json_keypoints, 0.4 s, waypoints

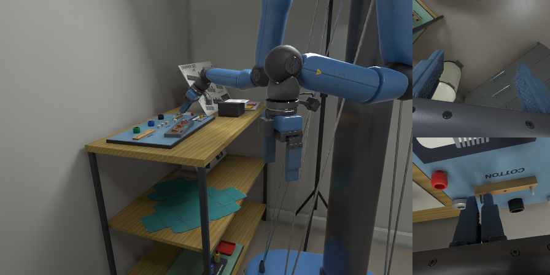R 373 -630 913, 52 -38 -76, 59 81 0, 9. L 288 215 939, 0 0 -100, 0 100 0, 94. Base. Camera 578 749 1200, -21 -93 -30, -97 24 -5
{"right": {"points": [310.3, -585.0, 1004.7, 364.6, -641.9, 912.9, 381.5, -618.6, 913.0]}, "left": {"points": [287.6, 215.1, 1059.3, 287.6, 272.1, 939.3, 287.6, 158.1, 939.3]}, "base": [0.0, 0.0, 0.000]}

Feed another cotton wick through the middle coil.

{"right": {"points": [310.5, -585.2, 989.6, 364.5, -642.4, 897.8, 381.8, -618.6, 897.9]}, "left": {"points": [287.6, 215.2, 1059.3, 287.6, 272.2, 939.3, 287.6, 158.2, 939.3]}}
